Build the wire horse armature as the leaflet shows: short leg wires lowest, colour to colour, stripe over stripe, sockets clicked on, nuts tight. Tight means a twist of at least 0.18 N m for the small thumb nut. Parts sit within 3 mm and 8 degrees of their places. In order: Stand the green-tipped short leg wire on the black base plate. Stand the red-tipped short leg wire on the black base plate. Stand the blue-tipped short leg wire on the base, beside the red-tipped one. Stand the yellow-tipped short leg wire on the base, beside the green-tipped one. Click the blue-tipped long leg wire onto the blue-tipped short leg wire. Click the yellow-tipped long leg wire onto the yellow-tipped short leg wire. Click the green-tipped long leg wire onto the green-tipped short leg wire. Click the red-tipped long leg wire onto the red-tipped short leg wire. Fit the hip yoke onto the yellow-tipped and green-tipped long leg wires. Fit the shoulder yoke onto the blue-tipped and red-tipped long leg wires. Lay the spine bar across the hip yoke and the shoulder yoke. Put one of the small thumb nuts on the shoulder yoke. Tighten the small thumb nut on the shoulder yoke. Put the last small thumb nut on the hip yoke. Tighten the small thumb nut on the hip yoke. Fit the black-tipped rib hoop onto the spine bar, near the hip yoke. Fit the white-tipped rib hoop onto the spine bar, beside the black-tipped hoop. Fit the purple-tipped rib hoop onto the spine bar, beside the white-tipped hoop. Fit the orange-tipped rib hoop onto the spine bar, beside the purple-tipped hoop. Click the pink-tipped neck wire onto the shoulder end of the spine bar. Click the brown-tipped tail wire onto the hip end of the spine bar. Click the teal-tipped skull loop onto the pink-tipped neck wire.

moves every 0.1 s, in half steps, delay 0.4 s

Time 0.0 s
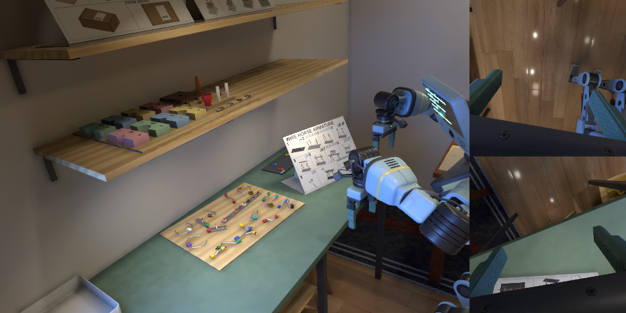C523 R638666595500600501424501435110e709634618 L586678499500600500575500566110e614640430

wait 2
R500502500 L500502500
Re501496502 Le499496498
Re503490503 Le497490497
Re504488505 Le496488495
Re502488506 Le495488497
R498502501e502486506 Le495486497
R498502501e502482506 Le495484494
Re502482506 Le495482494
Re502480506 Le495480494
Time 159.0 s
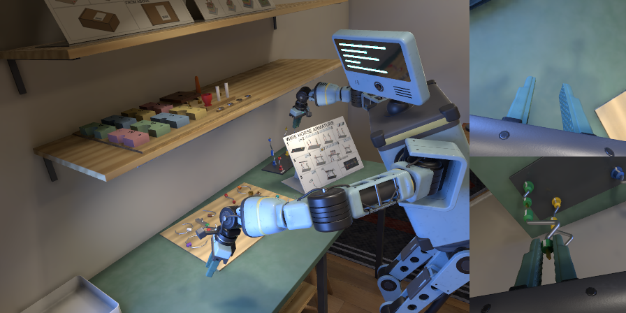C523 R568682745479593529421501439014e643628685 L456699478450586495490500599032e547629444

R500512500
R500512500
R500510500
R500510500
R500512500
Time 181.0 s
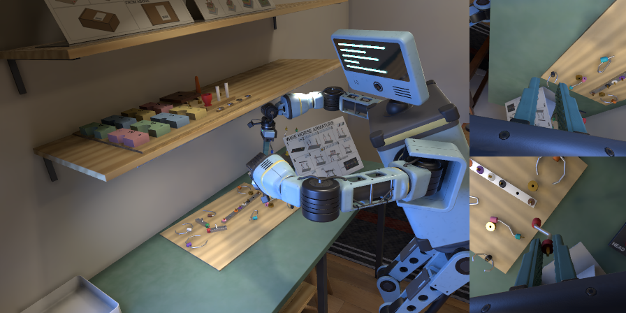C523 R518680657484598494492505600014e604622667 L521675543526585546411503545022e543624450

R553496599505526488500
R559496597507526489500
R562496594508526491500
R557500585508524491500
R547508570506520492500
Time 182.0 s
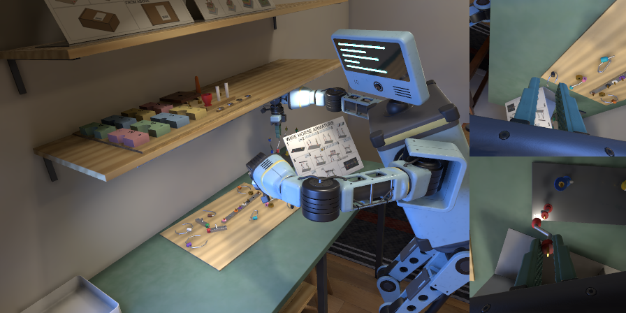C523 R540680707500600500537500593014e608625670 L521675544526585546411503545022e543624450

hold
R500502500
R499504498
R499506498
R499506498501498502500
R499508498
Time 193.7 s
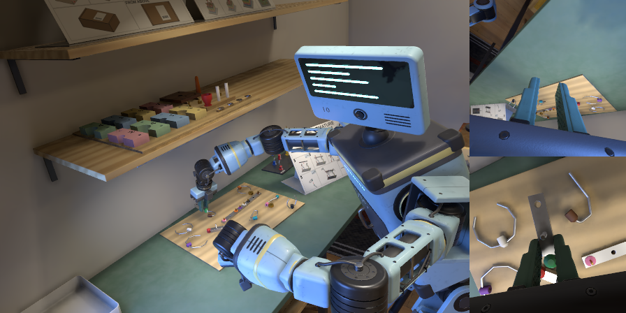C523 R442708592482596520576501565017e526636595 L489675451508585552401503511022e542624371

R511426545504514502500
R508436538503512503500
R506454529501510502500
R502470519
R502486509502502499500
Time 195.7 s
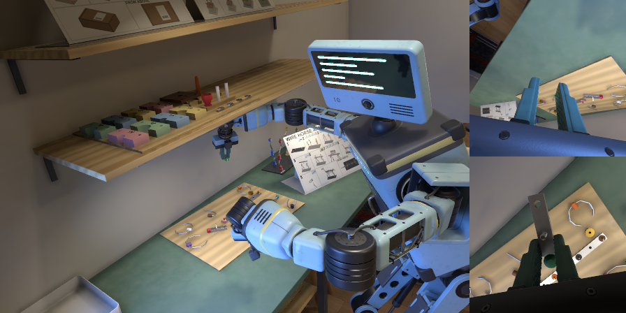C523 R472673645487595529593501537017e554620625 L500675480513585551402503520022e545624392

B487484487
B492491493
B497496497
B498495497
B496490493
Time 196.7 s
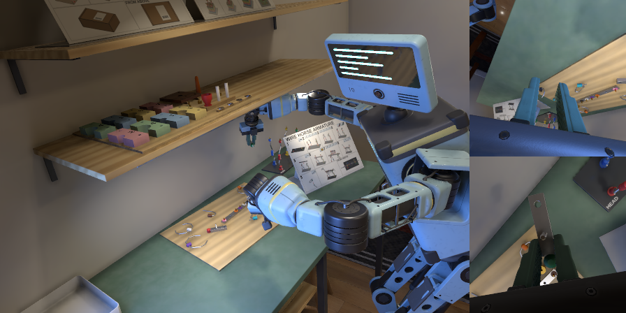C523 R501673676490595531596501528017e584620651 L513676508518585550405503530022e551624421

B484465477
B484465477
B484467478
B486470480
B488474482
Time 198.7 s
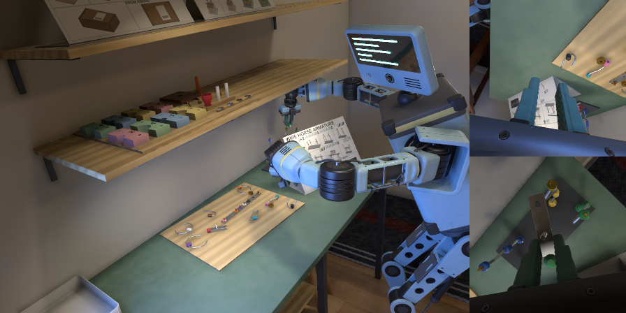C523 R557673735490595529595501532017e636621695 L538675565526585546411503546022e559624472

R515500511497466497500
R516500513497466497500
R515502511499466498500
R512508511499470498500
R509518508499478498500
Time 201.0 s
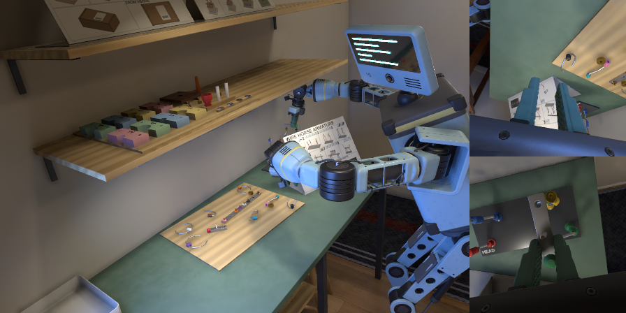C523 R565679744479597516561500579017e645626700 L538675565526585546411503546022e559624472

R502502512
R501504507
R500508503
R499510498
R499512498
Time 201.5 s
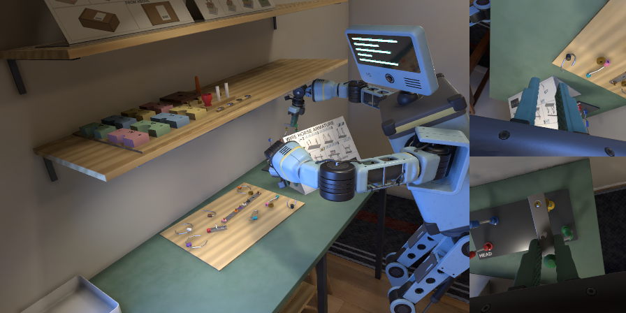C523 R565680747480597516561500579017e643626699 L538675565526585546411503546022e559624472

R500512500
R500512500
R500512500
R500512500
R500512500
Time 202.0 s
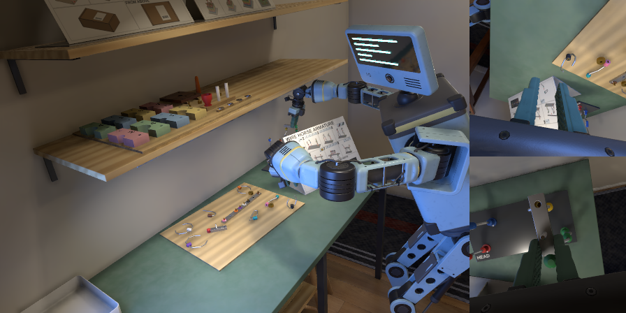C523 R565682748480597516561500579017e643627699 L538675565526585546411503546022e559624472

R500518500
R500522503500500500500
R500526503
R498502501500500500500
hold
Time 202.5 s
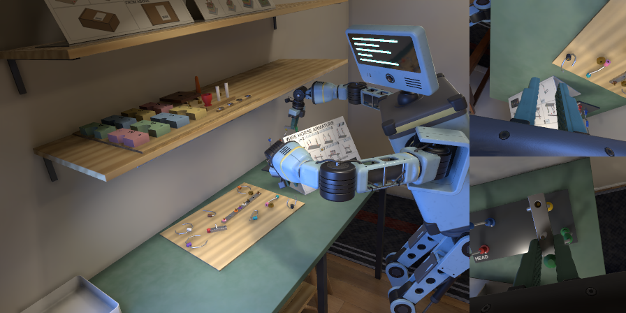C523 R565684747479597516561500579017e643628699 L538675565526585546411503546022e559624472

hold
R498502501
hold
R498500501
hold
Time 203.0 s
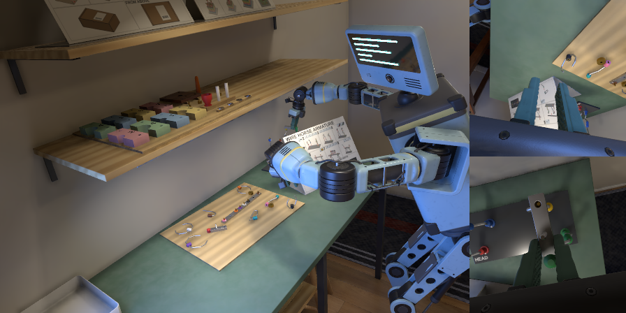C523 R565684748479596516561500579017e644628699 L538675565526585546411503546022e559624472

hold
hold
R498500501500500500517
hold
hold
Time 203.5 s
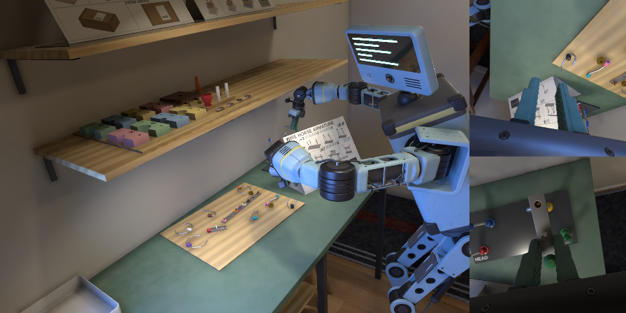C523 R565684748479596516561500579017e644628699 L538675565526585546411503546022e559624472

R500502500
hold
R503488497
R508466494
R503454485500508500500
R490456469500520500500
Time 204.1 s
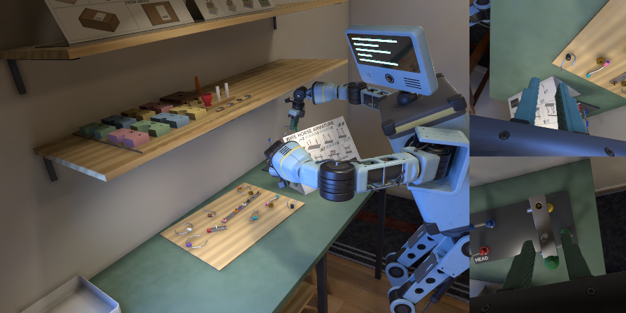C523 R565685748479596516561500579034e643628699 L538675565526585546411503546022e559624472

R477468459500528500500
R468484459500532500500
R467498460500532500500
R467500460500532500500
R465500461500534500500
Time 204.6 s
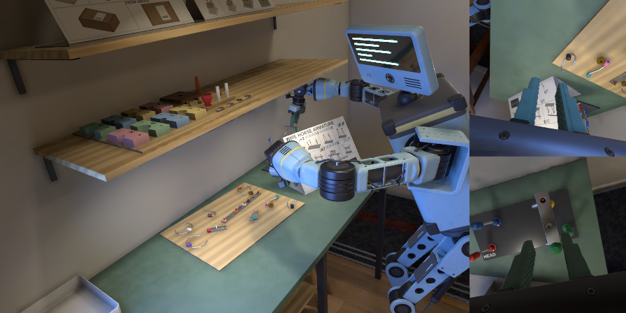C523 R565676744480596518567500575034e646625700 L538675565526585546411503546022e559624472

R464498460500534500500
R467500460503534500500
R467500460503534500500
R466500458500534500500
R466498458500532500500
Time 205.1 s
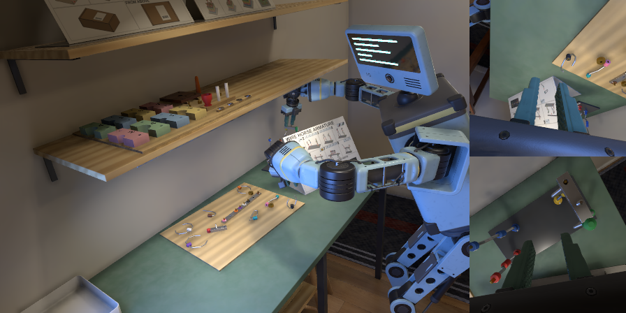C523 R556674733485596523586501551034e638623697 L538675565526585546411503546022e559624472

R471500464501530502500
R475500469501526502500
R482500476500520500500
R486500483500512500500
R492500491500508500500
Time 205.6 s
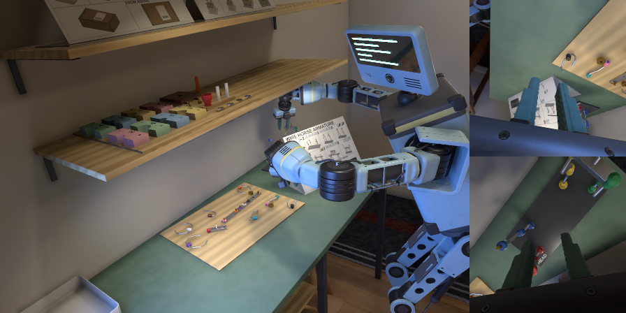C523 R547674722493596528598500522034e627622690 L538675565526585546411503546022e559624472

hold
hold
hold
B501502501
B503506504
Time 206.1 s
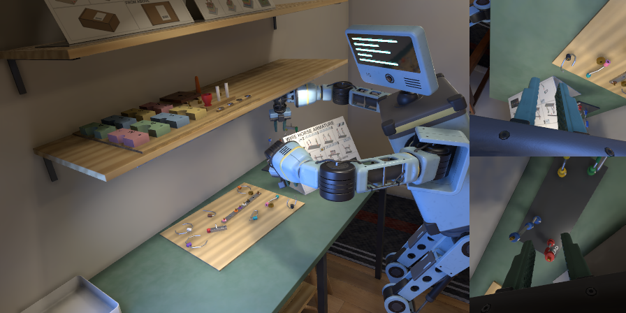C523 R543674716497596529600501505034e620622685 L538675565526585546411503546022e559624472

B505513508
B508519512
B511525516
B512529519
B513532521
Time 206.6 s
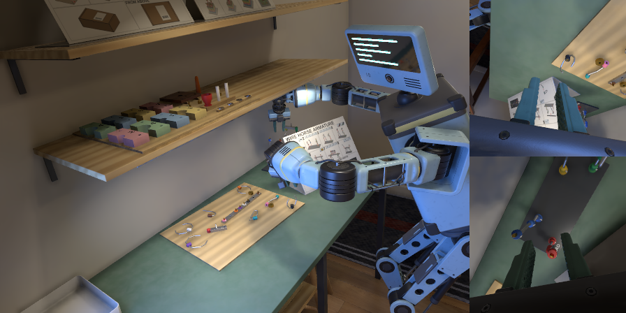C523 R541674714497596529600501506034e619622684 L537675563526585546411503545022e558624470

B514534522
B515535522
B515535522
B514534522
R500500500 B512531520
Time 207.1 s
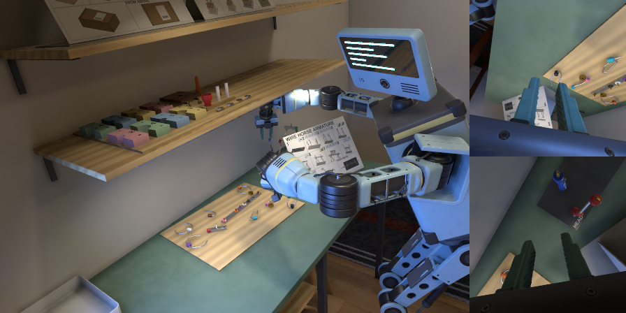C523 R520674693495596529599501513034e602622669 L526675542523585548408503539022e555624452

B511527517
B509521514
B507516510
B504510506
B502504503
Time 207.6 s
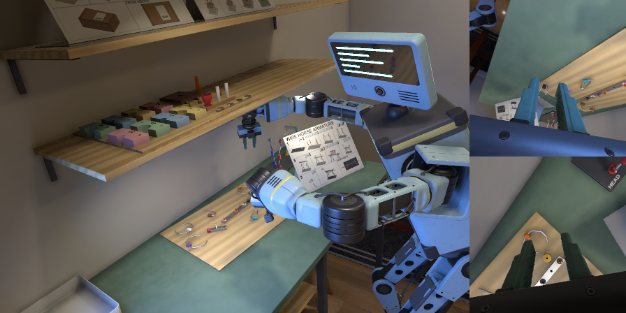C523 R497674665493596529598501520034e581622648 L516675515519585550405503531022e551624428

B504504504
B509510508
B514517513
B519524517
B523530521
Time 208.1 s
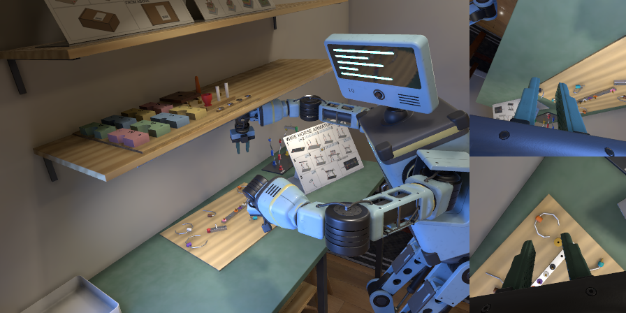C523 R490674655492596528597501523034e572622638 L513675505517585550404503529022e550624418

B526533524
B527534525
B528534525
B527534525
B524531523
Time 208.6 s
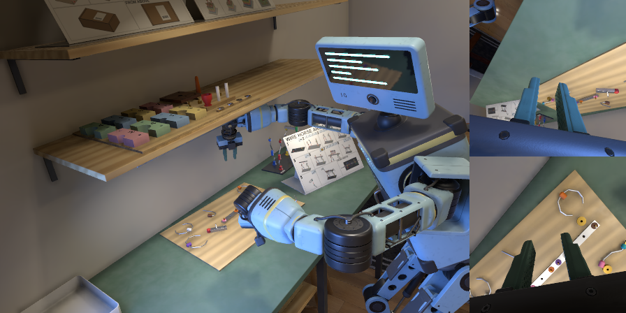C523 R475674638491596528596501528034e557622626 L505675490515585551403503524022e547624404

B520526519
B516520515
B511513510
B505506505
hold
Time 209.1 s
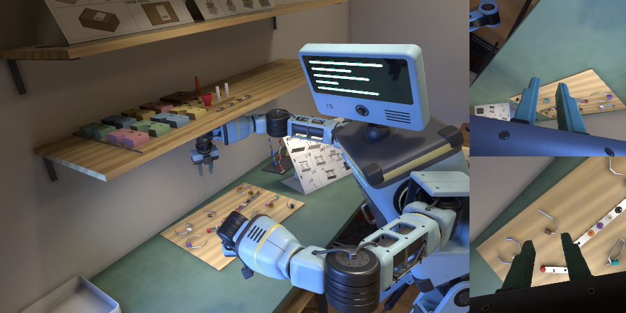C523 R446674603488596527593501538034e532622601 L491675458510585552401503514022e542624379

hold
hold
hold
hold
hold
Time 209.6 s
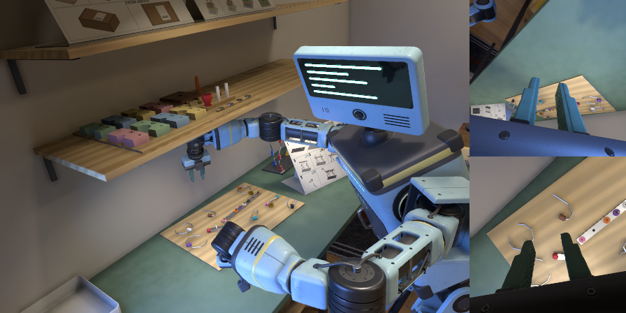C523 R440674594487596527592501540034e524622591 L489675451508585552401503512022e541624370

hold
R502508496499492498504
R504516489497484497500
R507524486498474494500
R507528484496468493500
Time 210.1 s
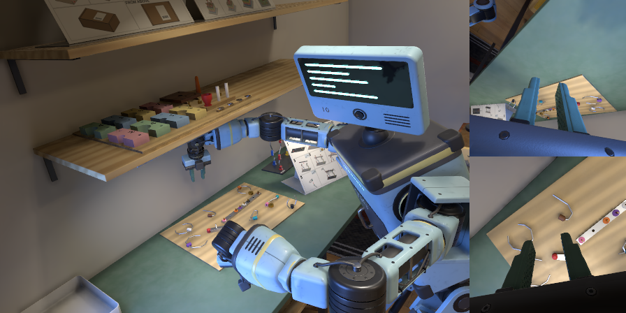C523 R441674594487596526592501540034e524622592 L489675451508585552401503512022e541624370

R509532482496466493500
R510532481496466493500
R509532480495466494500
R509532480495466494500
R509534482496466493500
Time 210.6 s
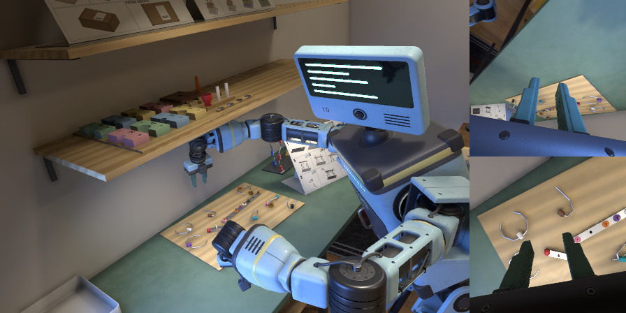C523 R442679591487597522581498558038e525624594 L489675451508585552401503512022e541624370

R510532481496466493500
R510532481496466493500
R510530481496466493500
R509530480496466493500
R510532481495466494500
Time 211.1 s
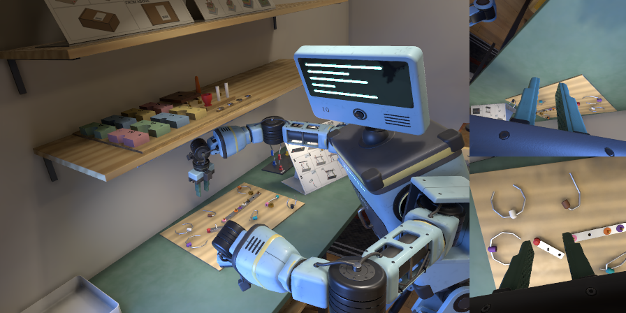C523 R445688586488598514559496581038e526628596 L489675451508585552401503512022e541624370

R510532481495466494500
R510532484496468493500
R509532482496466493500
R509532480496466493500
R510532481496466493500
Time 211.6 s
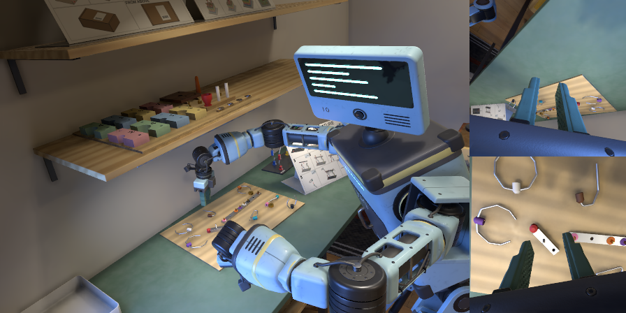C523 R447696581491599508533496594038e527632597 L489675451508585552401503512022e541624370

R510530481496468493500
R509532485496472493500
R507530489496478495500
R505532493499486498500
R503528497
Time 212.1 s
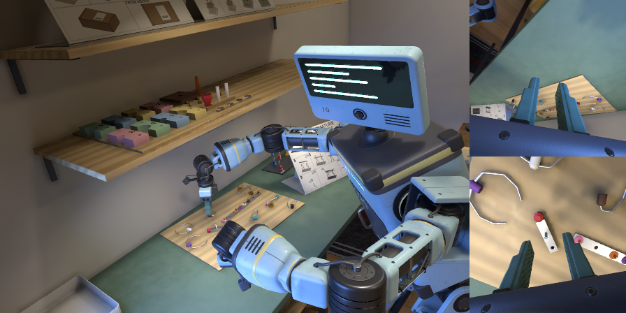C523 R450704576496600503501498600038e526636595 L489675451508585552401503512022e541624370

R500518500
hold
hold
hold
R498520501499500498500
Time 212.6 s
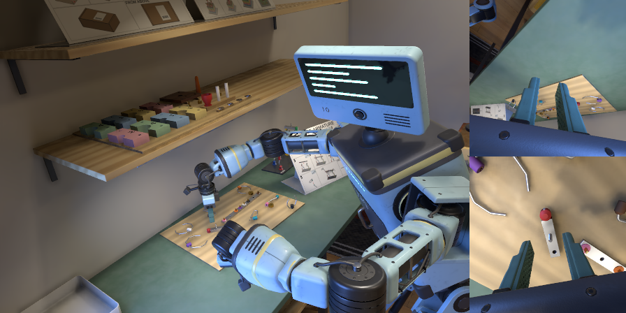C523 R452713573500600500484500599038e525641593 L489675451508585552401503512022e541624370

R498542501
R498558501
R497556500
R500546500
R500532500
R498516501
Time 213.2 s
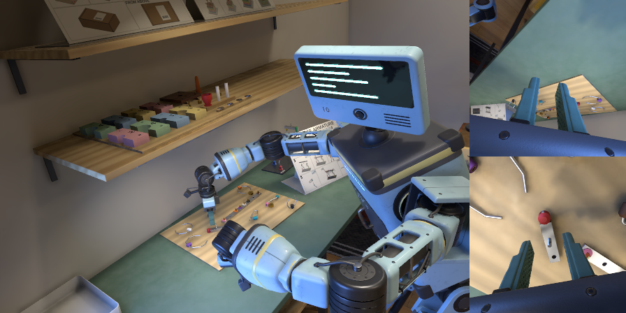C523 R451718573500600500484500599038e524643591 L489675451508585552401503512022e541624370

hold
hold
hold
R501500502500500500462
hold
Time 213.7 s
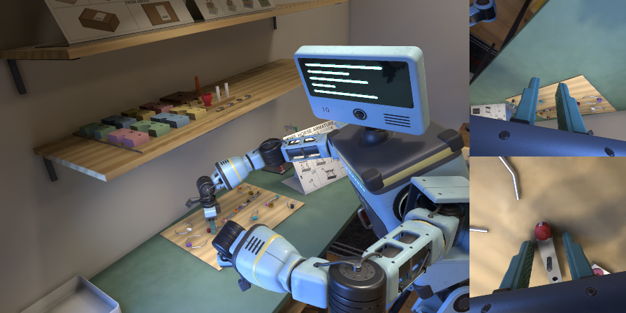C523 R451728573500600500484501599038e523649587 L489675451508585552401503512022e541624370

hold
hold
hold
hold
hold
hold
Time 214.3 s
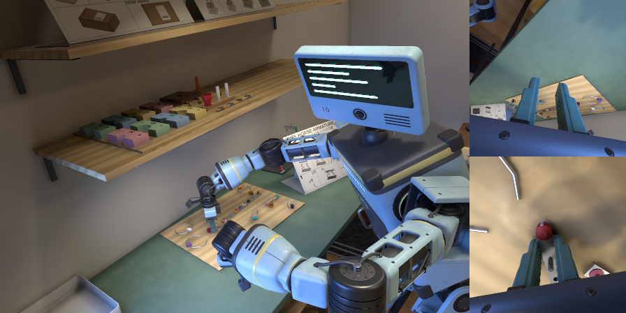C523 R451728573500600499484501599017e523649588 L489675451508585552401503512022e541624370

R499474498
R500450497500498500500
R495434494500486500500
R494438489503474497500
R490444485504466499500
R489458483504462499500e489472486
R489464483506462498500
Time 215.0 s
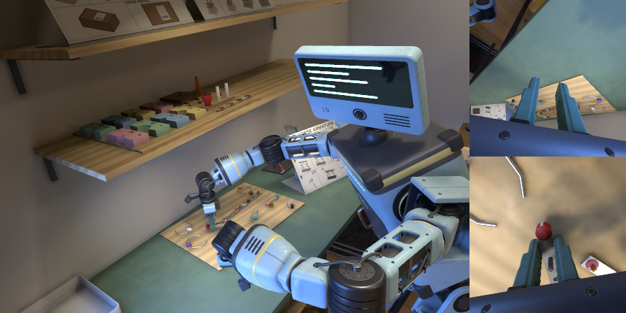C523 R451722573500600500483500598017e524646590 L489675451508585552401503512022e541624370

R487462485506464498500
R489462483504464499500
R489464486506464501500
R489464486507464499500
R487464485506464498500
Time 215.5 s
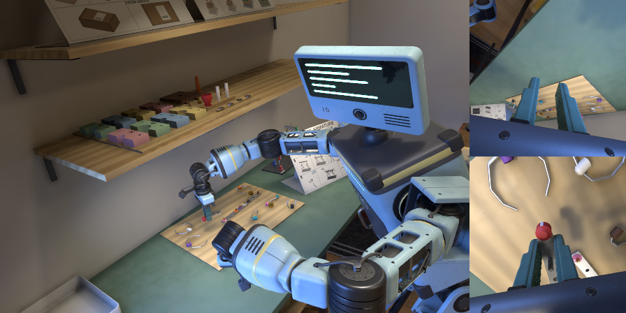C523 R448709569501600504452497588017e522639587 L489675451508585552401503512022e541624370

R487462485504462499500
R490464485504464499500
R491468486504470499500
R491474489504474499500
R494482492503480500500
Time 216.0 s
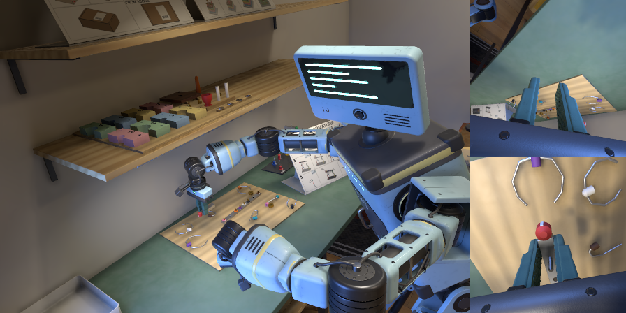C523 R445700566500600509428493569017e519634583 L489675451508585552401503512022e541624370

R495486494503488500500
R499494498502494499500
R500498500
hold
hold
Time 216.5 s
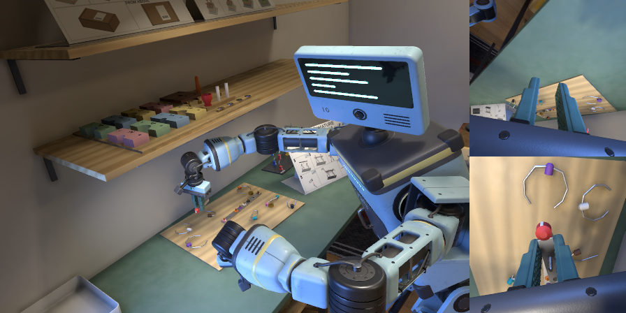C523 R443692562497599513411492546017e518630580 L489675451508585552401503512022e541624370

B499499500
B497496500
R500500500 B493492500
B489488500
B485483500
B482479500
